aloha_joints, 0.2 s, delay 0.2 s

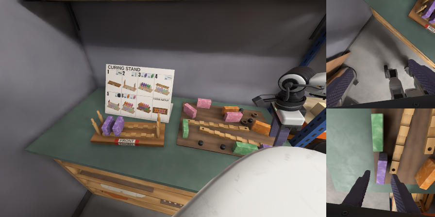R joints 71 127 -84 121 -95 90 -38, 118 -587 121, -24 -15 -96, 55 -84 -1, 49. L joints 144 27 -127 72 -44 99 -146, 480 215 404, 0 0 -100, 0 -100 0, 128. Torso joints 385. Base. Head -36 40. Camera 139 -50 533, 62 -45 -64, -59 -81 0
[2.509, 0.468, -2.209, 1.263, -0.776, 1.731, -2.555, 1.00, 1.246, 2.214, -1.458, 2.115, -1.650, 1.569, -0.656, 0.38, 0.385, 0.000, 0.000, 0.000, -0.627, 0.697]

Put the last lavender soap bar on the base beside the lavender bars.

[2.509, 0.468, -2.209, 1.263, -0.776, 1.732, -2.555, 1.00, 1.260, 2.253, -1.574, 2.080, -1.718, 1.461, -0.771, 0.38, 0.384, 0.000, 0.000, 0.000, -0.626, 0.697]
